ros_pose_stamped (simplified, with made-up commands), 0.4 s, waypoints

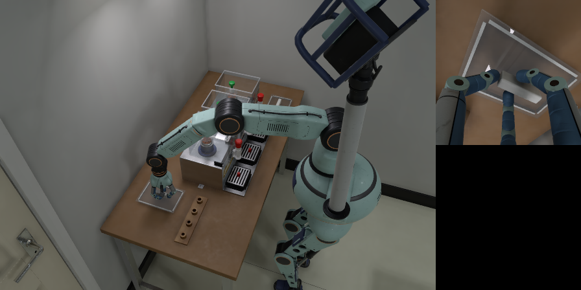R 611 207 752, 0 0 -100, 100 0 0, 29, tips 0 -23 147, 19 11 147, -20 12 147. Base. Camera 21 1034 2078, 26 -64 -72, -94 -35 -2
pose: {position: {x: 0.6110, y: 0.2074, z: 0.7518}, orientation: {x: 0.708, y: 0.706, z: 0.002, w: 0.002}}
gripper: {position: 0.0291}
thumb: {thumb_x: 0.0000, thumb_y: -0.0229, thumb_z: 0.1468}
index: {index_x: 0.0185, index_y: 0.0109, index_z: 0.1470}
middle: {middle_x: -0.0202, middle_y: 0.0117, middle_z: 0.1467}
base: {forward: 0.0000, left: 0.0000, turn_left: 0.000}

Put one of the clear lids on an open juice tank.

pose: {position: {x: 0.6111, y: 0.2074, z: 0.7520}, orientation: {x: 0.708, y: 0.706, z: -0.001, w: 0.004}}
gripper: {position: 0.0217}
thumb: {thumb_x: 0.0000, thumb_y: -0.0248, thumb_z: 0.1461}
index: {index_x: 0.0149, index_y: 0.0083, index_z: 0.1471}
middle: {middle_x: -0.0126, middle_y: 0.0073, middle_z: 0.1468}
base: {forward: 0.0001, left: -0.0001, turn_left: 0.000}
